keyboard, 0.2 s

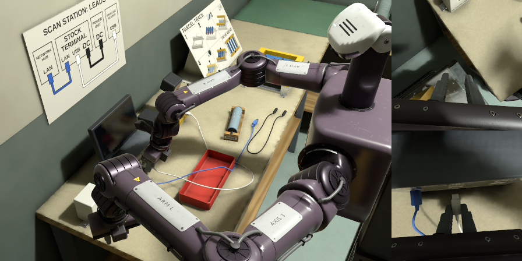R -154 962 995, -31 94 14, 44 1 90, 15. L -195 832 610, -11 96 24, 92 1 39, 30. Base. Camera 1015, 0 63 78, 100 0 0

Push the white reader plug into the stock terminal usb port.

R> a1 f3 w1 i1 x15 L> a1 f1 s1 q1
